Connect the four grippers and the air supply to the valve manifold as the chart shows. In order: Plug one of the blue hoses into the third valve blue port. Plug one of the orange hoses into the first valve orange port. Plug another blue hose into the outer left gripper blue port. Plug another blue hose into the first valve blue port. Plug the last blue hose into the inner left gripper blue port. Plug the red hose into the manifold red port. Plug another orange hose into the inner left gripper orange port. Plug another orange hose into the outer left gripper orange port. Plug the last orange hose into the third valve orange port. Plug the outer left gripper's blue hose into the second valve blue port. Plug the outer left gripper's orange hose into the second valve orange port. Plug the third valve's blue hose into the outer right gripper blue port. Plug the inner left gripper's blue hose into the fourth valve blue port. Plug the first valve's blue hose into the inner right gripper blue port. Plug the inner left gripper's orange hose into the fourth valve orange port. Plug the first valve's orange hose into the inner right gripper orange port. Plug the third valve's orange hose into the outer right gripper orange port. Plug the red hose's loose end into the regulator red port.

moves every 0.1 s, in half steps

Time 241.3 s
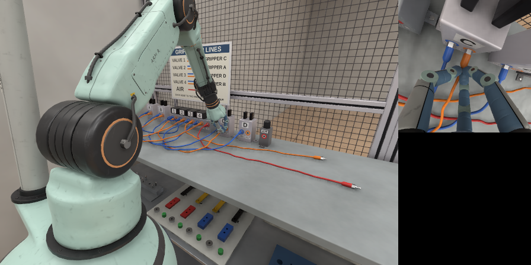C520 R528577471535589528570495429000t500486647i506501649m496501648e481467391

Ri462481464
R503502506
R498502500
R495502494
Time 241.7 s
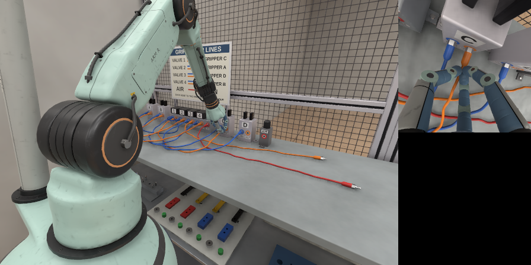C520 R527577470535589529570496429000t500486647i506501649m496501648e481466390

R493502491
R495502494
Rt500523487i467484472m531484474
hold
Rt500526484i464482467m533482469
Rt500510494i477490483m520489484
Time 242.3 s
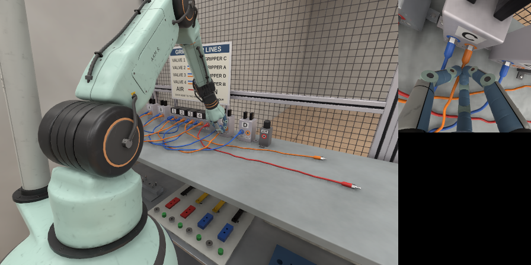C520 R526577469535589529570496428000t500486647i506501649m496501648e480465389

Rt500488500i506506501m493505501
hold
Ri504506500m495504500
Ri500502498m498501499
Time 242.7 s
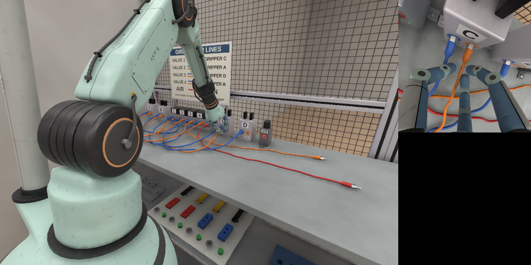C520 R526577469535589529570496429015t500475647i511505649m492505648e480465389

Ri498499497
hold
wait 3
R495478494
R493454485500502500500
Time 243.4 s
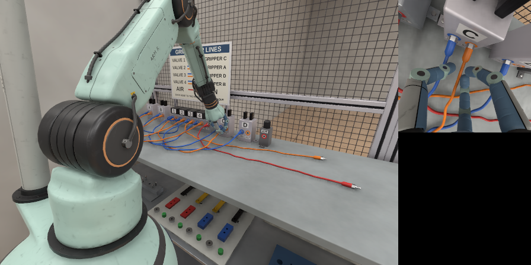C520 R526576468535589529570496429014t500474647i508504646m492505647e480463388

R504444470500508500500
R522452458500516500500
R545476444498526502500
R561496437498534502500
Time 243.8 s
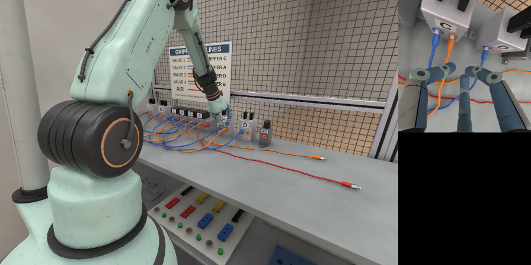C520 R529566461537589526563496423014t500474647i508504646m492505647e479457381

R570508434498538500500
R572508434498538500500
R574508436500538500500
R575508440500536500500
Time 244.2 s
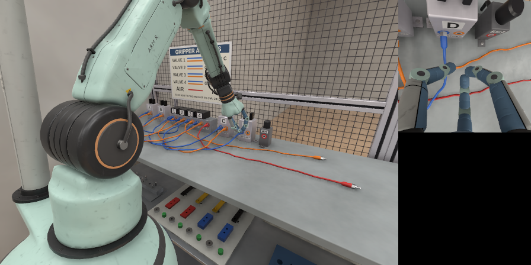C520 R546568444543590513536496407014t500474647i508504646m492505647e485457378

R577508442498536500500
R581510446498536500500
R582510455498536500500
R584512461498536498500
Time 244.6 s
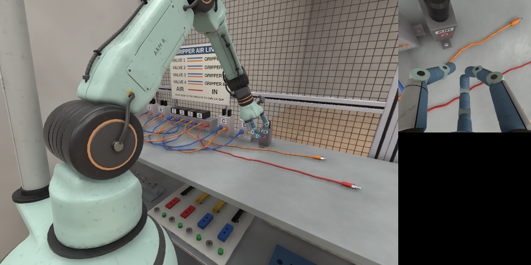C520 R564570432544590500509496401014t500474647i508504646m492505647e493461378

R587512467500534498500
R587512471500532500500
R586512475498532500500
R588514477498532498500
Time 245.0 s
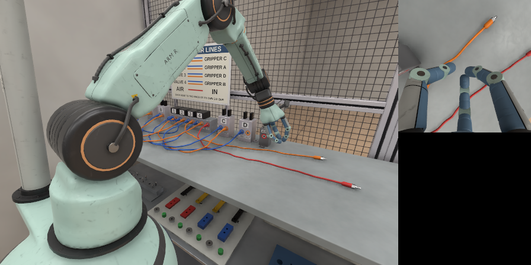C520 R580572425542590490487495401014t500474647i508504646m492505647e503470380

R586516479500530498500
R582514479500528498500
R566510483500524498500
R547508488500518500500
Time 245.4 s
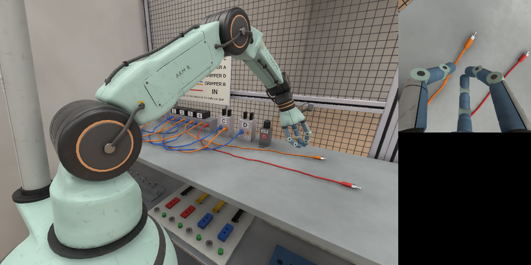C520 R600576419539590479463495407014t500474647i508504646m492505647e514484382

R527504492
R508502499500502498500
hold
hold
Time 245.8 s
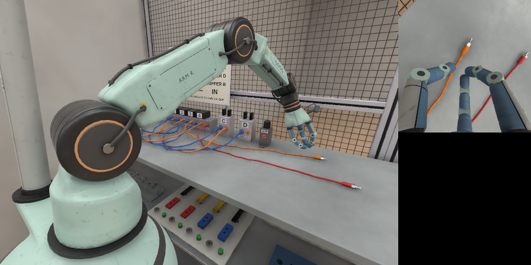C520 R603576418538590478459495409014t500474647i508504646m492505647e516488382

hold
R500500500
R506510497502502504500
R517526493503506510500
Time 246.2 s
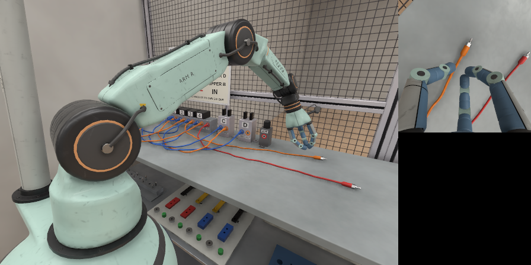C520 R604578418536591478458495410014t500474647i508504646m492505647e517488382

R523540492505508512500
R519544492505508510500
R513538493505506506500
R506530497
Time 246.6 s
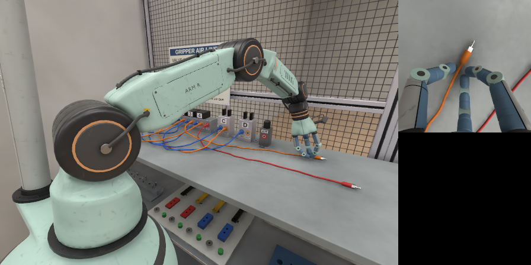C520 R607587416528594480453495412014t500474647i508504646m492505647e522498381

R502522500
R500510502
Rt500498500m497500501
R498510500498500502500m496501501
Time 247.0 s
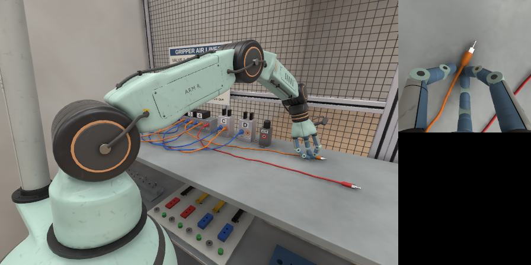C520 R607587417529594480453496412013t500475646i509504646m493505646e523499381

Rt500497501m494501502
Rm492501503
R498508500t500503501i496498500m502498501
hold
Rt500504501i495498500m503498501
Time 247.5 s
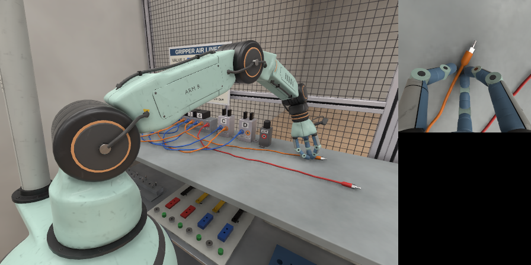C520 R607587417529594480453496412011t500475646i508504647m493504646e523500382

Rt500505500m503498500
Rt500505500
Rt500505500
Rt500505500i495499498
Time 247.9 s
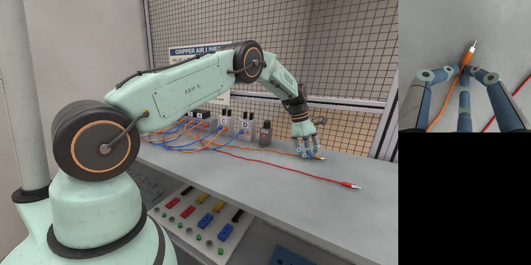C520 R607587417529594480453496412006t500481646i508503648m495503647e523500382

Rt500505500i492497498m504497500
Rt500505500
Rt500505500m504497500
Rt500507499
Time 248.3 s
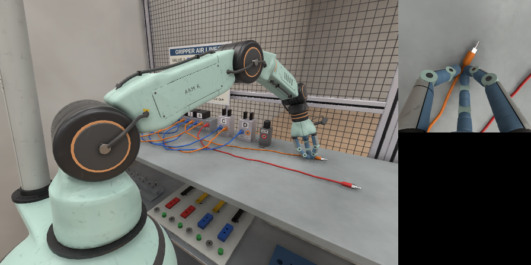C520 R607587417529594480453496412003t500484648i507502650m496502648e523500382

Rt500508497i487494493m509495495
R500510496t500518490i473487481m522487483
R500506496t500527483i463481468m533481470
R502498498t500529481i461480463m535480466
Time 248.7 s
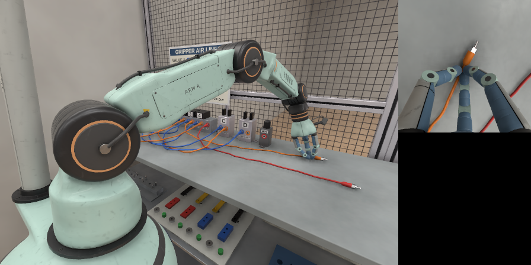C520 R607587417528594480453495412000t500486647i507501649m497501648e523500382

R502488498
R500476500t500526484i463482468m533482470
R500468500t500521489i469485477m526485479
R500466500t500515493i477489485m519489487
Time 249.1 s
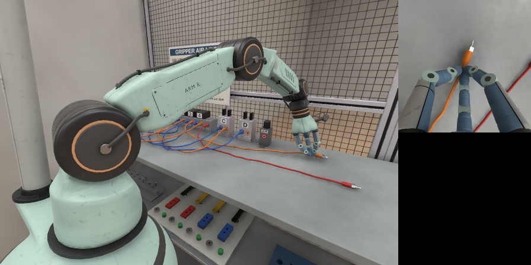C520 R607583417528594480453495412000t500486647i507501649m497501648e522498381

R500466500
R500472500m520489486
Rt500515492i476489484
hold
